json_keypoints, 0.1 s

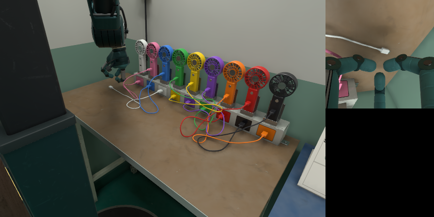R 339 365 70, 2 44 -90, 6 90 44, 15, tips 0 -15 136, 14 8 136, -14 8 136. Base. Camera -181 -419 439, 64 58 -50, 68 -73 1
{"arm": {"points": [336.3, 312.8, 177.4, 338.2, 349.6, 61.9, 340.2, 380.8, 77.1], "thumb": [0.0, -15.5, 136.4], "index": [13.6, 7.9, 136.3], "middle": [-13.7, 7.9, 135.9]}, "base": [0.0, 0.0, 0.000]}

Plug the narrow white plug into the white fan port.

{"arm": {"points": [336.3, 312.8, 167.3, 338.3, 349.7, 51.8, 340.2, 380.9, 67.0], "thumb": [0.0, -15.9, 136.5], "index": [13.5, 7.8, 136.2], "middle": [-13.7, 7.6, 135.8]}}
